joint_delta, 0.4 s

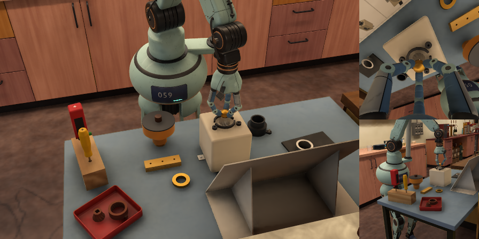R joints -24 17 114 -5 42 167, 382 173 185, 0 0 -100, -76 -64 0, 20, tips 0 -18 146, 15 9 146, -16 9 146. Torso joints 261. Base. Camera 1325 11 886, -79 2 -61, 4 100 -3

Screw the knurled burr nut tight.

R499499501499499277509t500496500i504502500m497502500 B500500500
